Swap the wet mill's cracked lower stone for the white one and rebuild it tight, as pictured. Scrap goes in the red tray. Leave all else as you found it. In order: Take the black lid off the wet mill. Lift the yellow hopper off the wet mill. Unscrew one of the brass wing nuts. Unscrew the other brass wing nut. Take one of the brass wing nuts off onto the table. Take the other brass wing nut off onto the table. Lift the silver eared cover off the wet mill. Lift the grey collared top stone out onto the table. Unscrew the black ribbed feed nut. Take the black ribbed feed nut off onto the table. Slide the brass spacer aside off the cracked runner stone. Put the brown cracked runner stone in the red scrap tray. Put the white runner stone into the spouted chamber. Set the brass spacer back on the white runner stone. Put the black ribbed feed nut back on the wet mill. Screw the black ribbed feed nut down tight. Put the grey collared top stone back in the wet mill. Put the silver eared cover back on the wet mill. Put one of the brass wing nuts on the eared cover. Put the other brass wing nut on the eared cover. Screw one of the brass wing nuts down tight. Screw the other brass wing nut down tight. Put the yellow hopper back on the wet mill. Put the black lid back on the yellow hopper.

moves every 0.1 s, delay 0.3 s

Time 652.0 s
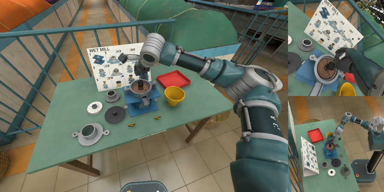C547 R498592361500600499469501595000t533578594i529610621m505540564r491538559l478537554e582559311 E497547

hold
hold
Rt500494507i499500501m500500504
Rt498475522i498498502m500498519r500500501
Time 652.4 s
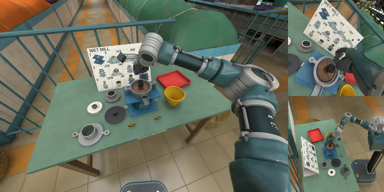C547 R497592363500600500469500595000t533578594i529610621m505540564r491538559l478537554e581559311 E497547

Rt490439532i496497503m500523551r500501503l500501501
Rt487425524i496496502m501554556r500500503l501501503
Rt486438509m501565540r500502506l501501504
Rt490461497m501548513l501501504
